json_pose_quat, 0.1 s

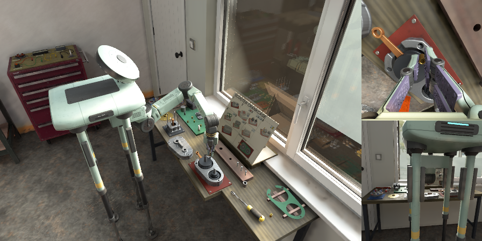R 541 -302 102, 0 0 -100, 79 -61 0, 9. Base. Camera -76 -1260 1209, 33 73 -60, 90 -44 -4
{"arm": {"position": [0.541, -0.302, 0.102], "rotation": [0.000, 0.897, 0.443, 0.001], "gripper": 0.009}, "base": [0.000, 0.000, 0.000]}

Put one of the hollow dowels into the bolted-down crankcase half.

{"arm": {"position": [0.543, -0.298, 0.098], "gripper": 0.000}}
